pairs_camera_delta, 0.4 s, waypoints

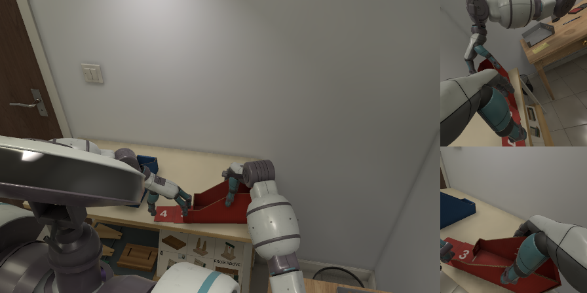R 33 164 1336, -31 72 62, 2 -65 76, 85, tips 22 4 156, 30 109 155, 6 110 154. L -184 234 1300, 5 78 63, -100 5 2, 94, tips 21 0 153, 30 -115 155, 6 -116 155. Base. Camera 1913, 0 -78 -62

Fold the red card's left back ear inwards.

R: position x=+1 y=+6 z=+5 rotation rx=-1.1 ry=-0.3 rz=-0.2 grip=-15 thumb thumb_x=-2 thumb_y=+17 thumb_z=+1 index index_x=+0 index_y=-16 index_z=+0 middle middle_x=+0 middle_y=-7 middle_z=+0 | L: position x=-8 y=+16 z=-8 rotation rx=-0.9 ry=+0.5 rz=-0.1 grip=+1 thumb thumb_x=+0 thumb_y=+0 thumb_z=+0 index index_x=+0 index_y=+0 index_z=+0 middle middle_x=+0 middle_y=+0 middle_z=+0 | base forward=+0 left=+0 turn_left=+0.0
